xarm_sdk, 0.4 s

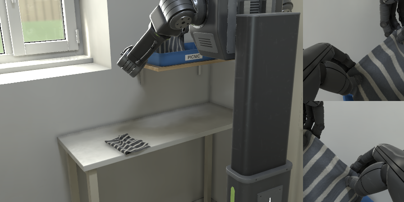R 612 -121 1264, 48 31 -82, 76 31 57, 0, tips 15 38 102, 18 50 105, 3 51 106, -11 47 101, -23 45 92. L 601 -10 1263, 53 -20 -82, -80 19 -57, 0, tips 15 -39 102, 18 -51 105, 4 -50 105, -11 -45 102, -23 -47 92. Base. Camera -850 758 1420, 86 -42 -29, -44 -90 -3
right.set_servo_cartesian([612.4, -120.6, 1264.2, 145.2, -5.2, 115.4])
right.set_gripper_position(2)
right.move_thumb(15.2, 38.1, 101.8)
right.move_index(17.8, 50.5, 105.4)
right.move_middle(2.7, 51.2, 105.6)
right.move_ring(-10.6, 47.1, 100.8)
right.move_little(-22.8, 45.2, 92.1)
left.set_servo_cartesian([600.5, -10.0, 1263.5, -145.4, -3.4, -105.4])
left.set_gripper_position(0)
left.move_thumb(14.8, -38.7, 101.6)
left.move_index(18.4, -51.2, 105.3)
left.move_middle(3.7, -49.6, 104.7)
left.move_ring(-10.9, -45.0, 102.3)
left.move_little(-23.2, -47.0, 91.8)
base.move(0.0, 0.0, 0.0)

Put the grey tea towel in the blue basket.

right.set_servo_cartesian([633.2, -118.0, 1246.9, 149.1, -5.6, 115.1])
right.set_gripper_position(0)
right.move_thumb(14.9, 50.6, 96.3)
right.move_index(17.0, 37.4, 100.3)
right.move_middle(3.2, 44.3, 102.4)
right.move_ring(-10.6, 46.9, 100.7)
right.move_little(-22.8, 45.1, 92.1)
left.set_servo_cartesian([621.7, -8.3, 1245.1, -149.1, -3.5, -105.2])
left.move_thumb(15.7, -51.2, 95.4)
left.move_index(17.4, -38.2, 101.3)
left.move_middle(3.7, -43.6, 102.7)
left.move_little(-23.2, -46.0, 91.8)
